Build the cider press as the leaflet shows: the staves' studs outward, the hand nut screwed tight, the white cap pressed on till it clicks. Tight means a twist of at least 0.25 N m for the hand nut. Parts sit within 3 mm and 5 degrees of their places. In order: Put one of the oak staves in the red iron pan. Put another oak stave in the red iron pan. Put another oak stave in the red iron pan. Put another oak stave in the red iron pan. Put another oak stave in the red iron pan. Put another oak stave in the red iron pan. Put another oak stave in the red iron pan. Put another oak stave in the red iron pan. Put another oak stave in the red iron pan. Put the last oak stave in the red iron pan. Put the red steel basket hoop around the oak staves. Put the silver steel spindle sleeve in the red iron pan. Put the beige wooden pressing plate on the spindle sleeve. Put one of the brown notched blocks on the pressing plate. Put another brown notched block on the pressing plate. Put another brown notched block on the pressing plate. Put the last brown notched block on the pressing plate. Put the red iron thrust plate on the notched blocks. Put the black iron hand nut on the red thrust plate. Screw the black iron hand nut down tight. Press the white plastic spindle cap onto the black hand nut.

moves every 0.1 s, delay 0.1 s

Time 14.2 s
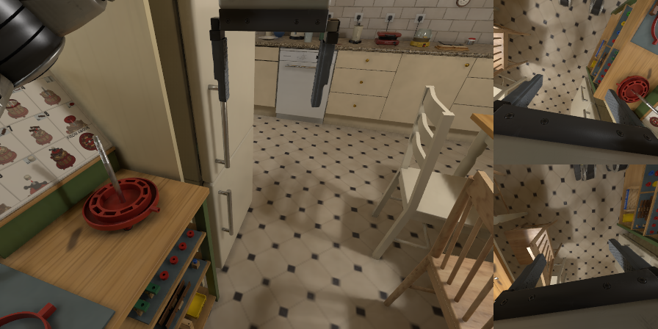C536 R590533290500600500403500525110e611485222 L518529326500600500403500525110e454506313 E514536

E631504
E606503
E575502
hold
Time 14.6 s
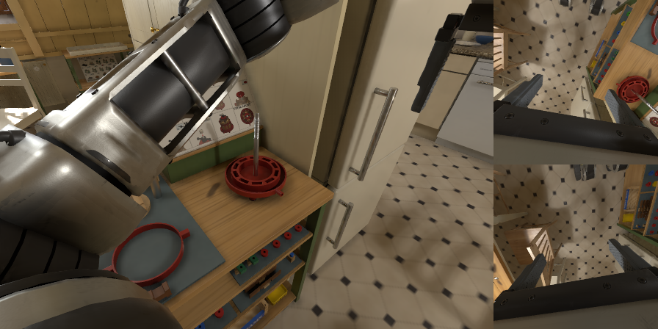C536 R610532234500600500431500573110e591485164 L567529302500600500431500572110e506505325 E546537

hold
hold
hold
hold
hold
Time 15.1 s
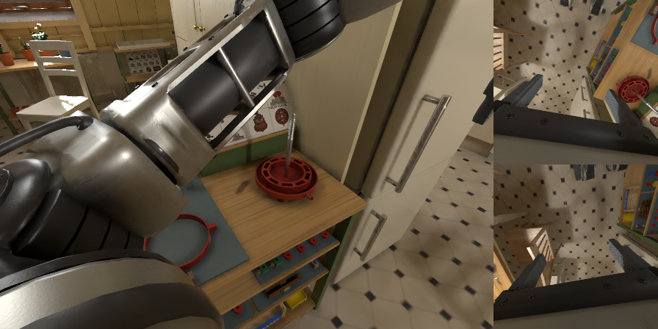C537 R610532223500600500439500579110e584485156 L574529295500600500439500579110e515505325 E552537

hold
B502500501
B511500507
B527500516
B541501524
B549501529
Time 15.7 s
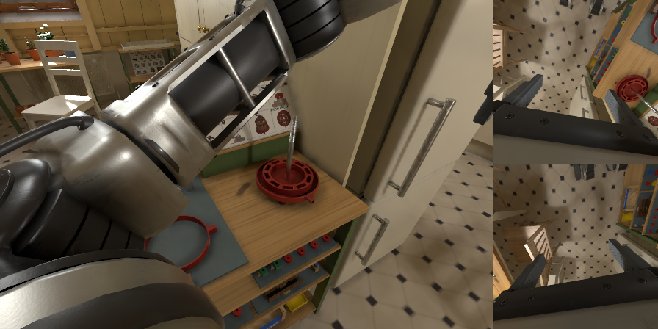C536 R610532223501600501439500579110e585485157 L574529295500600500439500579110e516505325 E552537

R501501502 B549501530
B543501526
B530501518
R498499498 B514501509
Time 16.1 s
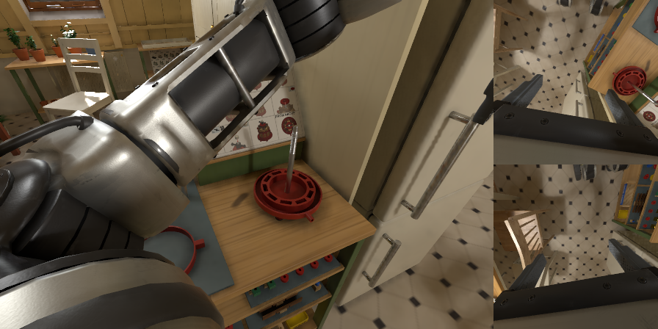C537 R610533223500600500439500579110e584485156 L574529295500600500439500579110e515505324 E552537

B505500509
B508500522
R501500501 B516501540
L502502504 B523501553
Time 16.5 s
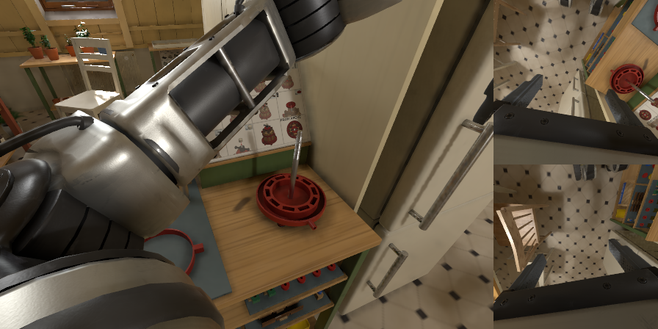C536 R610532223501600501439500579110e585485157 L574529295500600500439500579110e516505325 E552537

R501501504 B526501559
L499500500 B526501559
B522501551
B516501537
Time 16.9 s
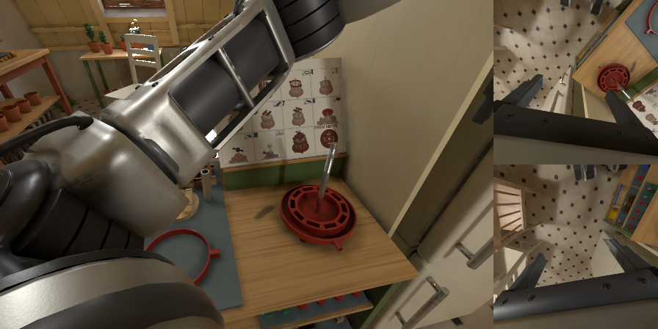C537 R610533224500600500439500579110e584485156 L573529296500600500439500579110e515505325 E552537

R499499498 B508500519
hold
R499500497 L500499497
hold
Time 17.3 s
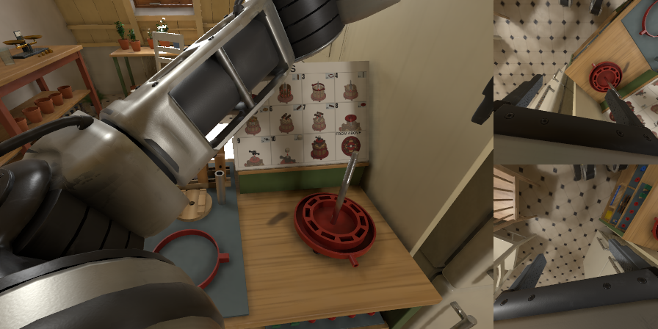C537 R610532223500600500439500579110e584485156 L573529296500600500439500579110e515505325 E552537

hold
L500500501
hold
hold
hold
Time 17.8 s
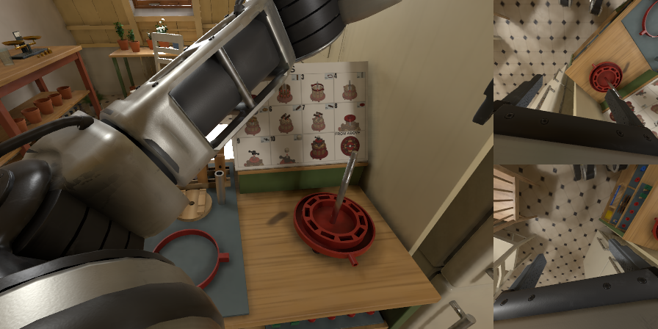C537 R610532223500600500439500579110e584485156 L574529295500600500439500579110e515505325 E552537

L491506509499494501500e488497509
L481512518498487502460e473494518
L474516525497482503460e465491520
L471518528496479503460e460493521
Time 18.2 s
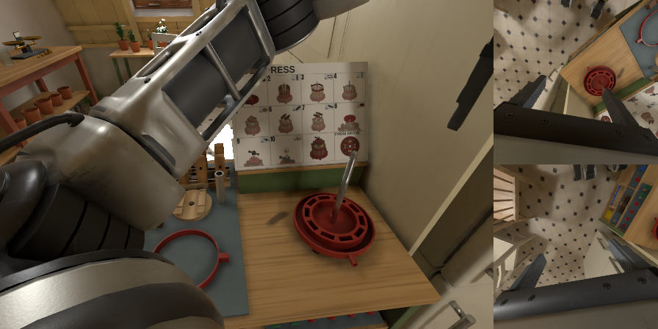C537 R610533223500600500439500579110e584485156 L568533301498600498429500570083e510504329 E552537

L468520531495476503464e458502523
L466521533495475503500e458512523
L466522533494475503500e458517521
L466522533494475503500
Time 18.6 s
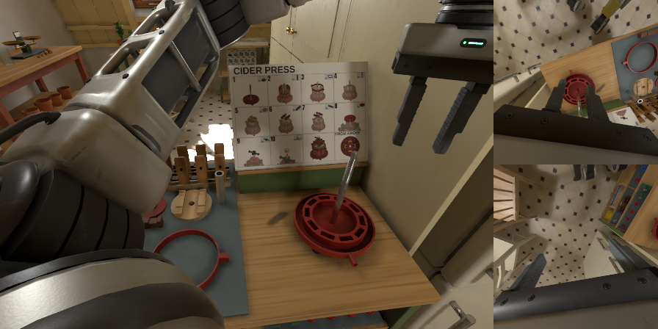C537 R610533223500600500439500579110e584485156 L554542315496599489408500539034e491505339 E552537

L467522533494475502500
L467522533494475501500
L467522533494475500500
L468522534495475500500
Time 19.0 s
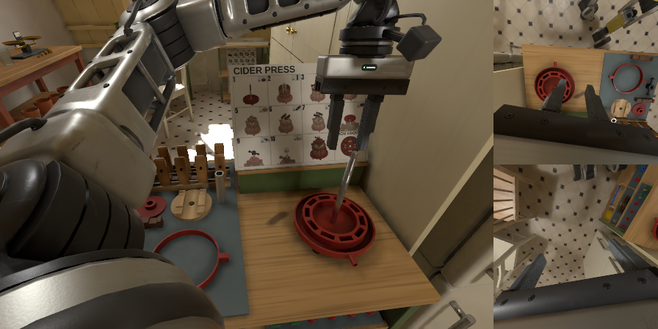C537 R610533223500600500439500579110e584485156 L539552330500598479400500501034e472514346 E552537

L468522534495475500500
L468521534494476499500
L468522534495476498500
L469522534495475498500
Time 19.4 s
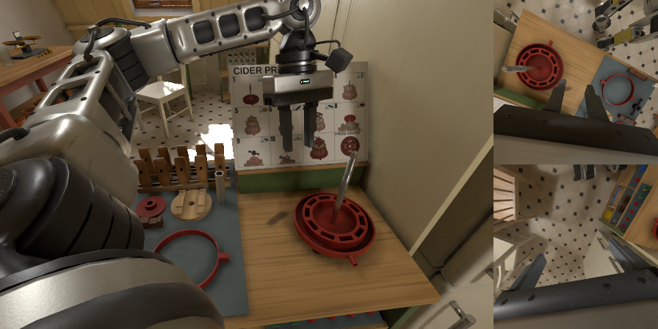C537 R610533223500600500439500579110e584485156 L525562345511595472407500463034e452523346 E552537

L469521534495475497500
L469521535496475497500
L469522536496475496500
L469522536496475496500
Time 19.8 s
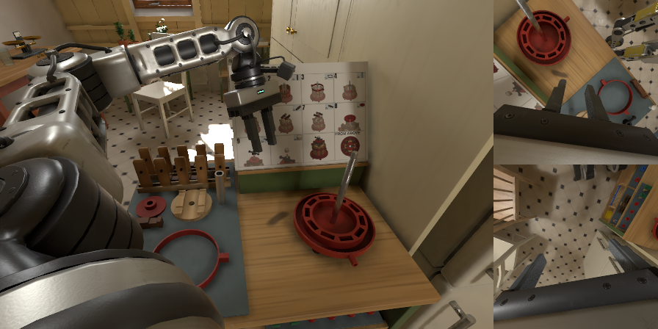C537 R610533223500600500439500579110e584485156 L511571361527592472428500431034e436531341 E552537

L469521536497475496500
L469521536498475495500
L469522537498475495500
L468522537498475495500
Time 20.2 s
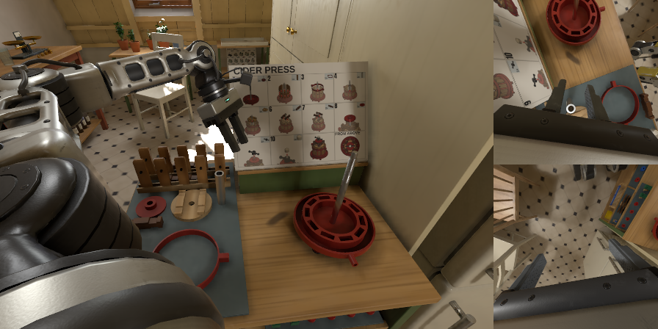C537 R610533223500600500439500579110e584485156 L497581377543588481460500408034e426534335 E552537

L469521536499476494500
L470520535500477494500
L474519532500479495500e495505495
L479519527501482496500
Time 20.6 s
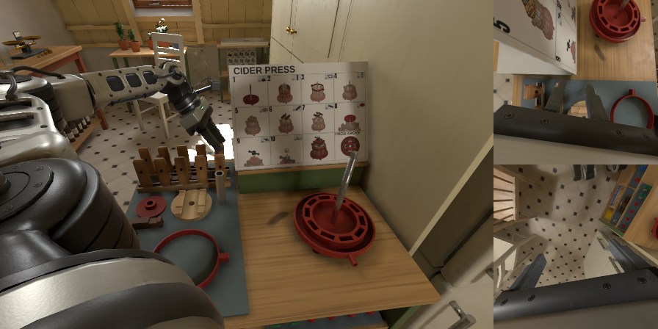C537 R610532223500600500439500579110e584485156 L484590393554584497496500400034e421535331 E552537

L487520519501487498500
L495518512500493499500
L499511505500497500500
L500504501
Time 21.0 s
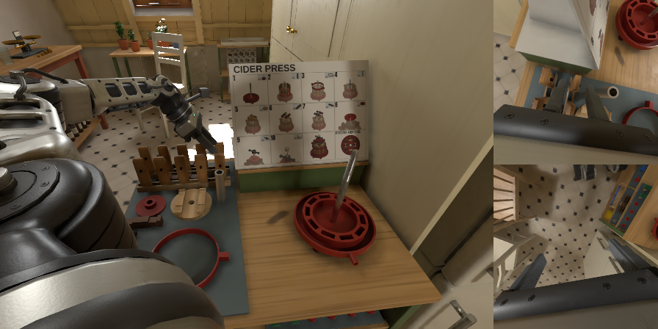C537 R610531223501600500439500579110e584485156 L479598401557582507512499401034e422536332 E552537

hold
L500500500
L501501500
L505507498500501499500
L508513497500502499500
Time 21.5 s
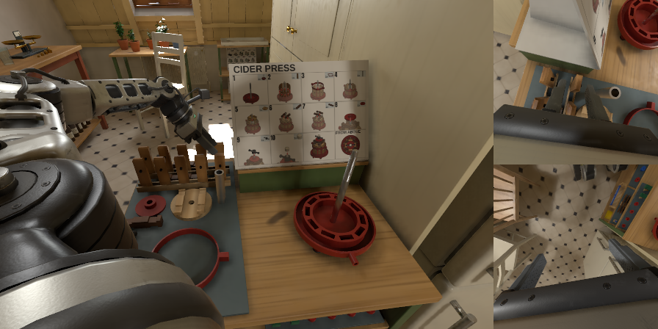C537 R610532223500600500439500579110e584485156 L479598401556582507513500401034e422536332 E552537

L508516498
L507516499
L505513499
L503509500
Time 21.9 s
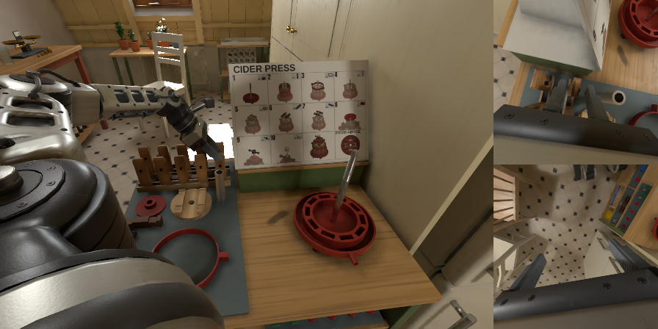C537 R610532223500600500439500579110e584485156 L482605400557582506511500401034e424536334 E552537

hold
L500501500500500500466
hold
hold
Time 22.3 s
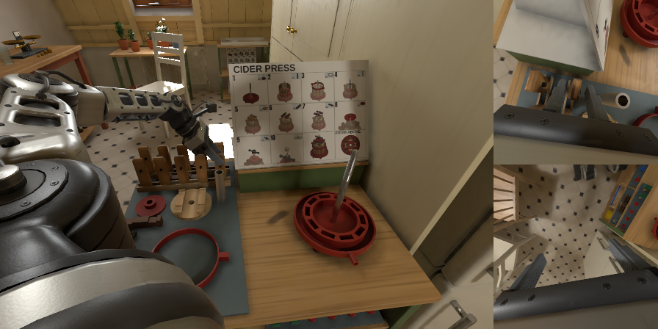C537 R610532223500600500439500579110e584485156 L483607400557582506511500401023e425536334 E552537

hold
L500498500
L500487500
L500473499
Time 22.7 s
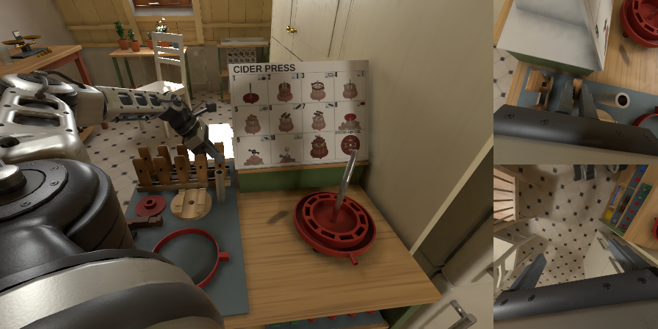C537 R610532223500600500439500579110e584485156 L483606400557582506511500401011e425536334 E552537

L500462496
L501456492
L504453486
L509454480
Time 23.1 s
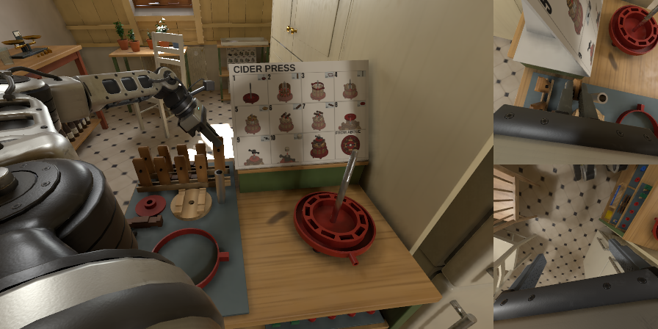C537 R610532223500600500439500579110e584485156 L483589397557582507511500401011e420535330 E552537

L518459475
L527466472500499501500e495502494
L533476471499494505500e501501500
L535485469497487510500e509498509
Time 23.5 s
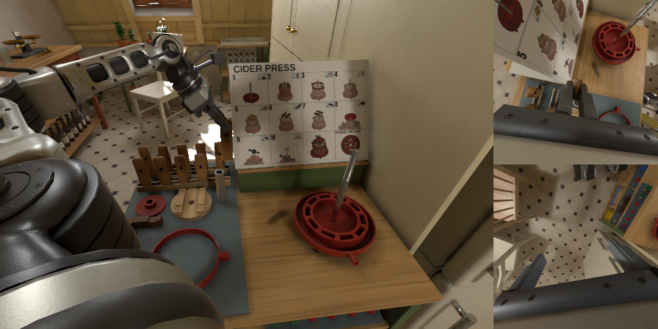C537 R610531223500600500439500579110e584484156 L492571386555583508514501401011e416535326 E552537

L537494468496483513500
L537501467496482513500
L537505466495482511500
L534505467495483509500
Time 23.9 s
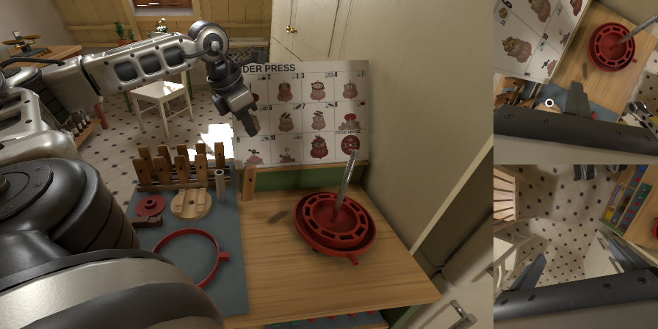C537 R610531223500600500439500579110e584484156 L508570371536592515537501407000e423534332 E552537

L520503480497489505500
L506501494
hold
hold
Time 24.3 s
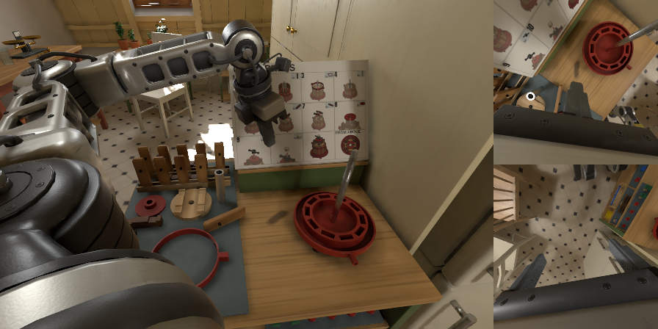C537 R610531223500600500439500579110e584485156 L516571364527595516549501413000e432533339 E552537

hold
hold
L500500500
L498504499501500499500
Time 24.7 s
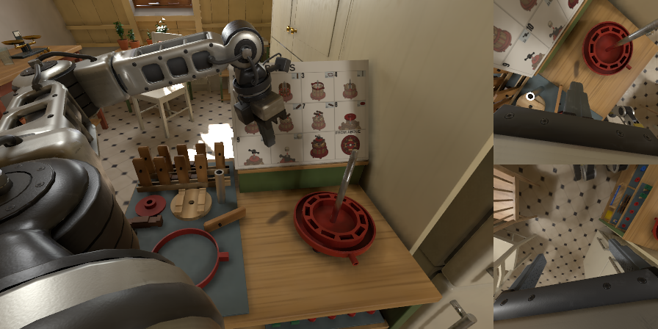C537 R610531223500600500439500579110e584485156 L516571364528595516549500413000e432533338 E552537

L492513498502500498500
L486522497502500496530
L482529497503500494500
L479534495504500493500
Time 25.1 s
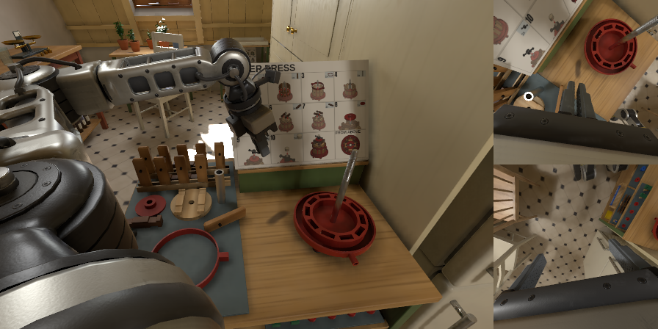C537 R610531223500600500439500579110e584485156 L511578363532593519549500413021e426534335 E552537

L476536494505500492500
L475538494505500492500
L475539494504500492500e477497473
L476539495504500492500e481498476
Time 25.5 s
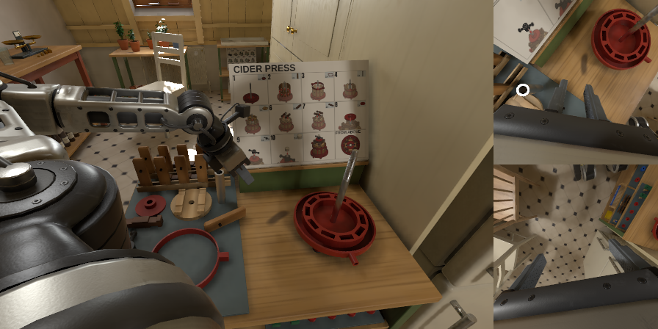C537 R610531223500600500439500579110e584485156 L501595361542587525550501413030e413532323 E552537

L477537495505500492500
L479534495504500493500
L483531497503500493500
L488528499503500495500
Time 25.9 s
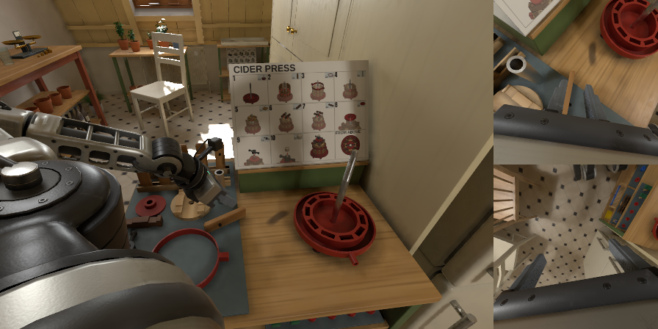C537 R610532223500600500439500579110e584485156 L491611359552580530550500413030e406531314 E552537

L495524500502500497500
L500518500501500498500
L500509500
hold
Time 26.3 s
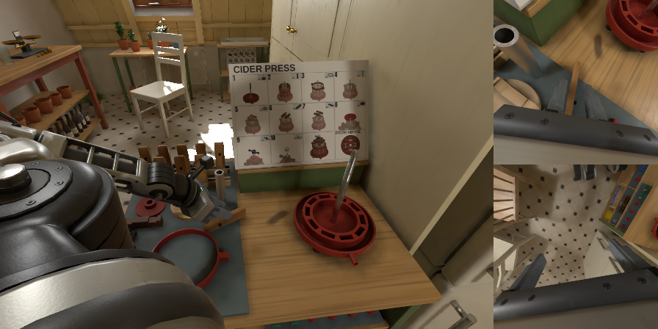C537 R610532223500600500439500579110e584485156 L489620358556576532550500413030e406535314 E552537

hold
hold
L500507502
L500515502499499500500
L502516503
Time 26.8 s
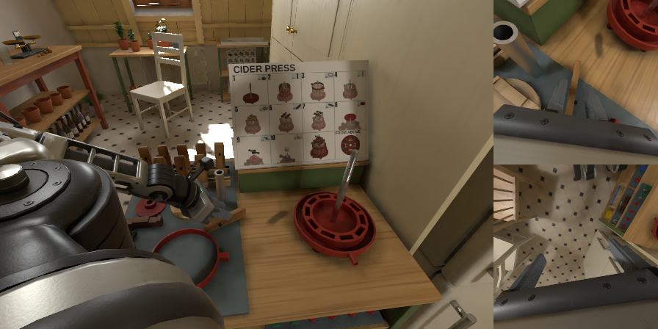C537 R610532223500600500439500579110e584485156 L489622359556576532550500413030e407536315 E552537

L503514503
L503512502
L502508501
L501504500
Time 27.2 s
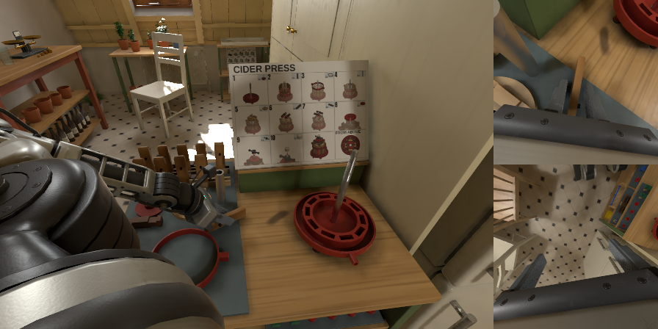C537 R610532223500600500439500579110e584485156 L490628360556577532550500414030e409540318 E552537

L500501500500500500470
hold
L500500500
hold
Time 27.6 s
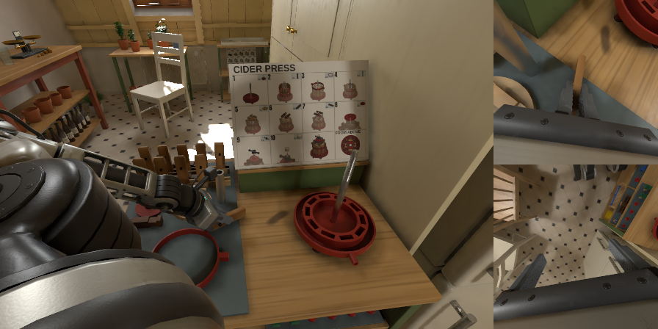C537 R610532223500600500439500579110e584485156 L490629360556577532550499414011e409541318 E552537

L500498500
L500486500
L500474500500501501500
Re500500501 L504474499498506505500e502477504
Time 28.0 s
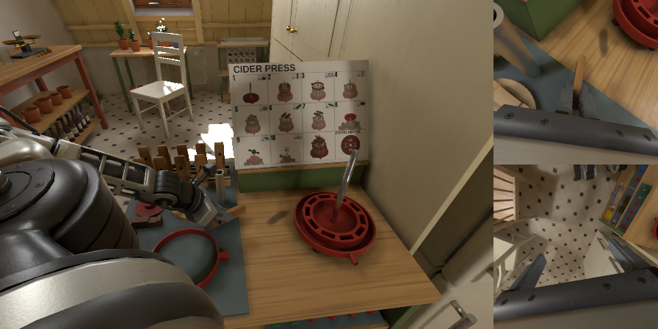C537 R610532223500600500439500579110e584485156 L490625360556577532550500414011e409539317 E552537

L509480498496512508500
L514485496495518511500
L518488495495524515500
L521490494495528518500
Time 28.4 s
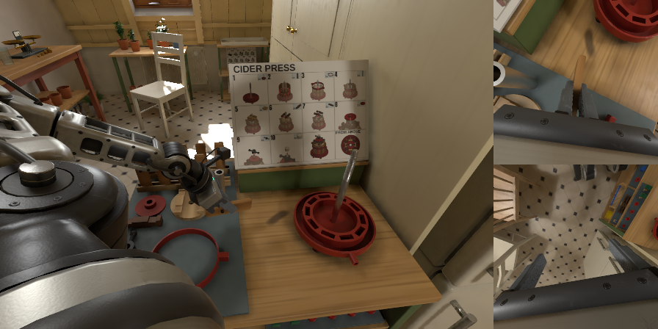C537 R610531223500600500439500579110e584484156 L494616359549586516530500405011e412531321 E552537

L522492495497530519500
L521494497500530520500
L520495498502529520500
L520494499504528520500
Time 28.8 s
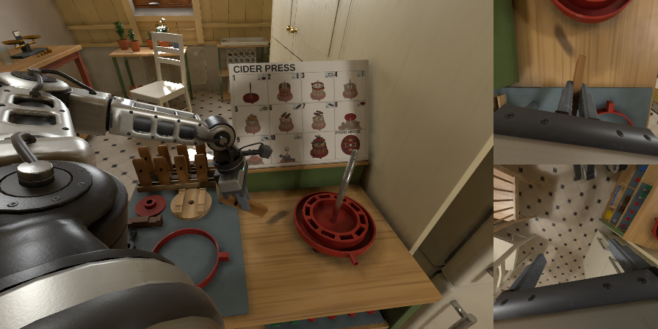C537 R610531223501600500439500579110e584484156 L504613356523597496485500401011e425535334 E552537

L520494501507529520500
L520494502509529519500
L521493502511529517500e545501516
L522492503513529515500e542499512
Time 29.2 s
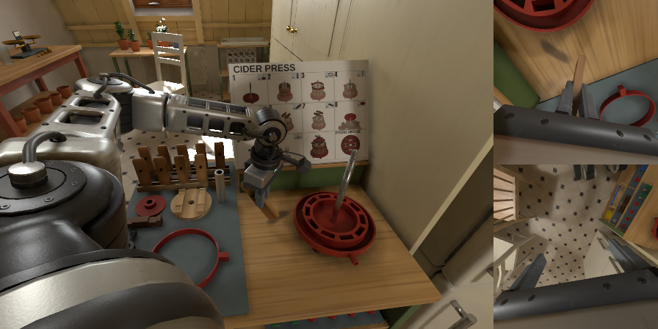C537 R610531223501600500439500579110e584484156 L513611357494600504443500418011e444540344 E552537

L523492504515529514500
L524493504516529513500
L526491505517529510500e532494504
L527491504518529508500
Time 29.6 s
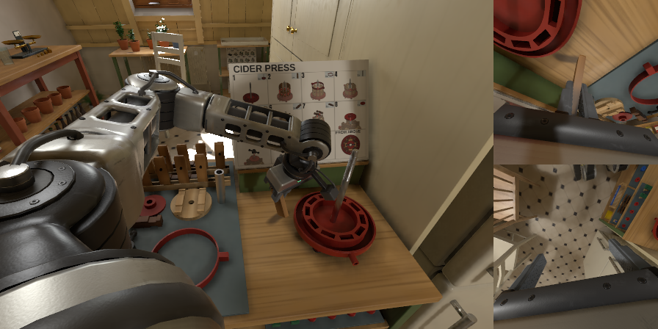C537 R610531223500600500439500579110e584484156 L524607358482593533413500451011e462540348 E552537

L528491504519529506500
L529492504519529504500
L530492504520529502500
L528495503518526500500
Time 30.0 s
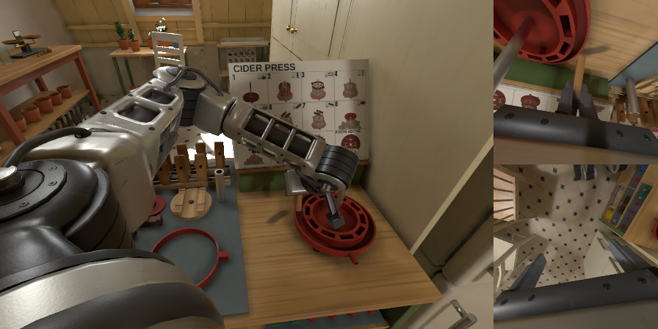C537 R610531223500600500439500579110e584484156 L536603360497577564400500495011e473538348 E552537

L523503501513519499500
L516509500508512499500
L508506500
hold
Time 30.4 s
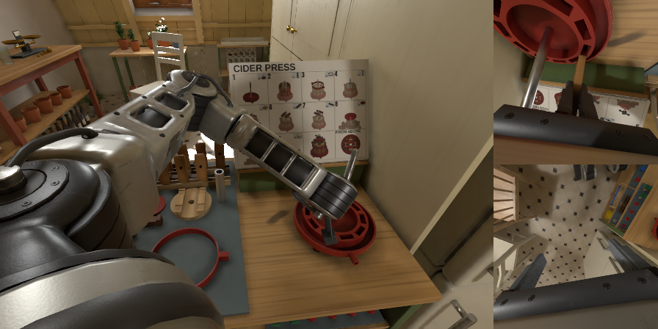C537 R610531223500600500439500579110e584484156 L545604361515564575402500520011e477539348 E552537

L499500500500500500500
L499500500
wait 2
L499501500
L498502500
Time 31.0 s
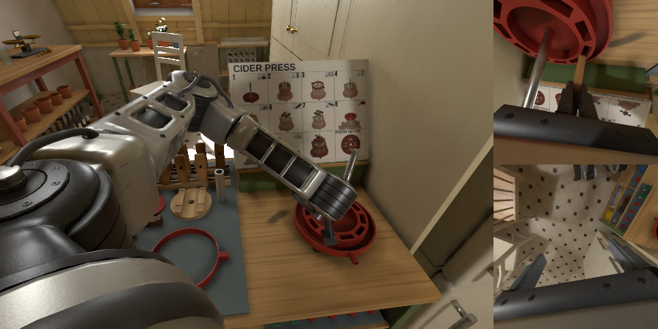C537 R610531223500600500439500579110e584484156 L545604361516564575402500521011e477540348 E552537

L497503499501501500500
L497503499
L497502500
L498502500
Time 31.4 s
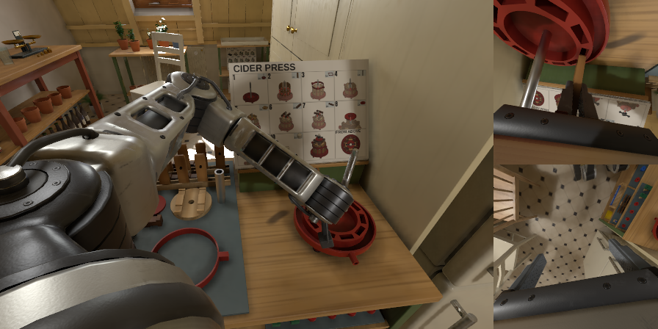C537 R610531223500600500439500579110e584484156 L544605360516563576402500521011e476540348 E552537

L499504499
L499506500
L500506500
L500505500
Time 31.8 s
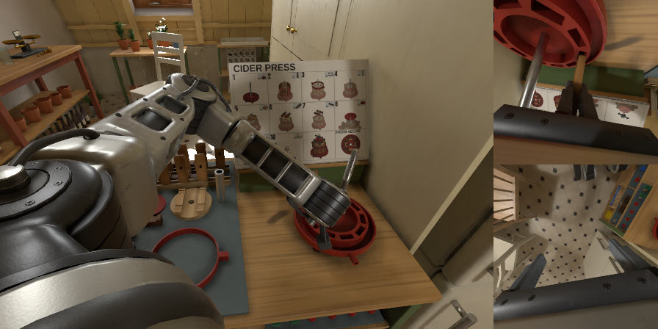C537 R610531223500600500439500579110e584484156 L543607360516563576402500521011e476541348 E552537

L500506499
L500509500
L500501501500500500500
hold
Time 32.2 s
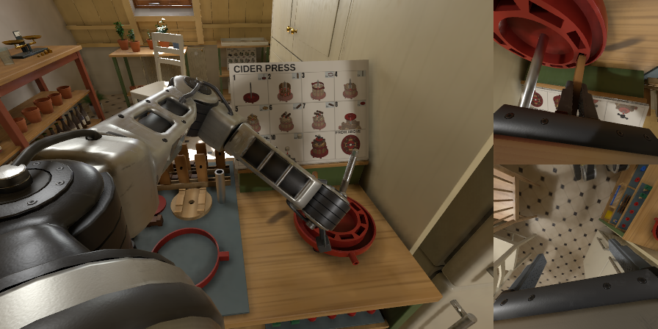C536 R610531223501600500439500579110e584484157 L544608361516562577402500521011e477542348 E552537

L500501501
L500501500499500500500
hold
hold
L499496499499501500500
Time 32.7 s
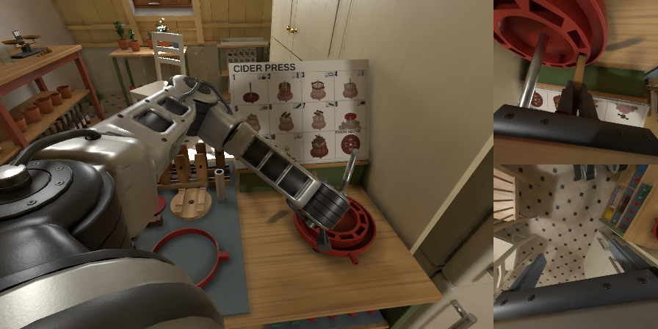C537 R610531223500600500439500579110e584484156 L544607361516562576402500521011e477541348 E552537

L499492499
L500493500
hold
L501499500
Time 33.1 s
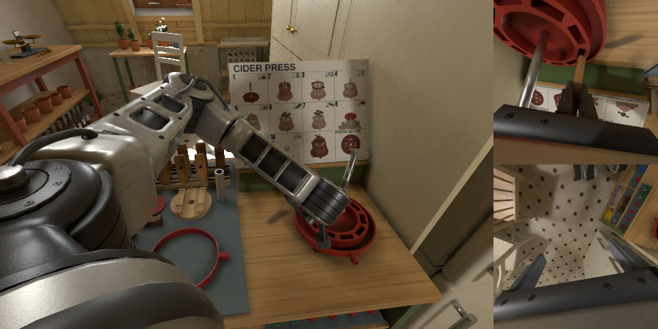C537 R610531223500600500439500579110e584484156 L543605360517563576402500522011e475540348 E552537

hold
hold
L500500500
L500501500
L500503500
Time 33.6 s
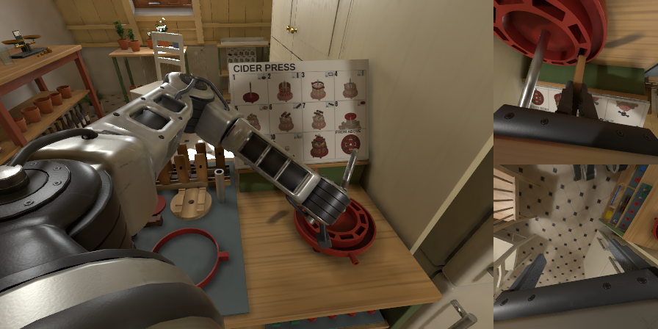C537 R610531223500600500439500579110e584484156 L544605360517563576402500522011e476540348 E552537

L500504500500499501500
L501504500
L501504500
L500505500
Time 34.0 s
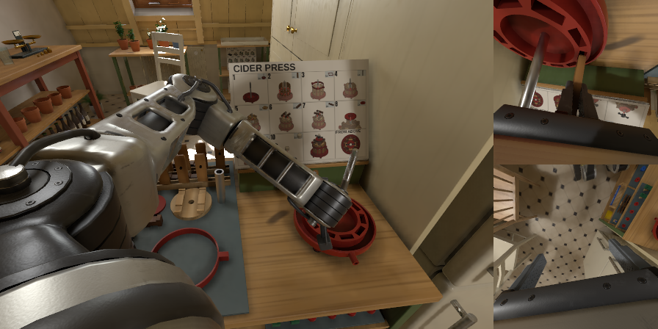C537 R610531223500600500439500579110e584484156 L544607360516563576402499521011e477541348 E552537

L500505500
L500507499
L500509500
L500501501499500500500
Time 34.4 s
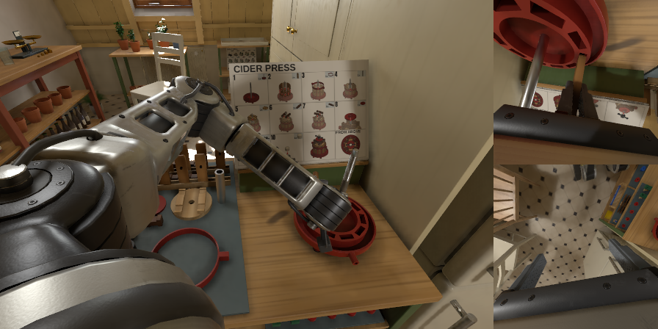C537 R610531223501600500439500579110e584484157 L544608361516562577402499521011e478542348 E552537

hold
hold
hold
hold
hold
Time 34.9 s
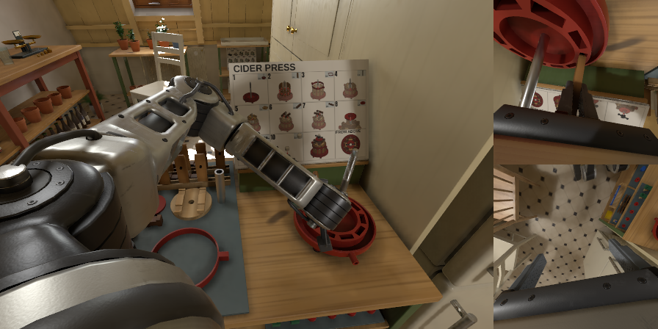C537 R610531223500600500439500579110e584484156 L544607361516562577402500521011e477542348 E552537

L499496499499500501500
L499492499
L500492500
hold
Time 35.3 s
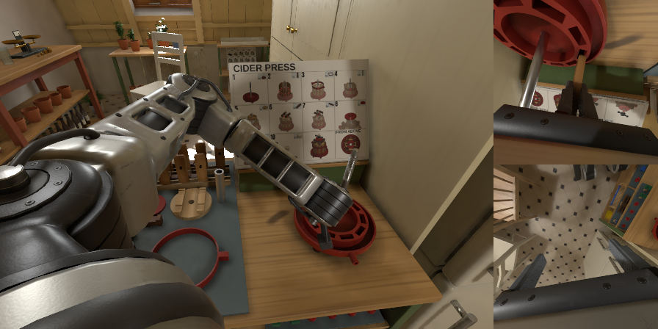C537 R610531223500600500439500579110e584484156 L544605360515563576402499521011e477541348 E552537

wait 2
L501501500
L501503500500501499500
L500504500
L499504500
